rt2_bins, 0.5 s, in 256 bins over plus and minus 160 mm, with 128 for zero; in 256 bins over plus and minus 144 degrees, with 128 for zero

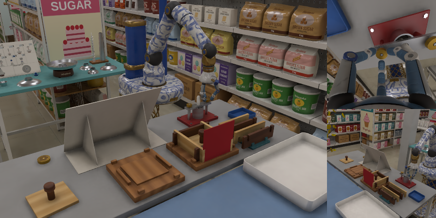R 508 54 113, 0 2 -100, -69 -72 -1, 31, tips 0 -23 147, 20 12 147, -21 12 146. Base. Camera 1604 -944 700, -76 50 -41, 55 83 -1

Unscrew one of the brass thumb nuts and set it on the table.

0 128 127 126 128 128 115 235 128 131 127 125 126 127 131 126 127 128 128 128
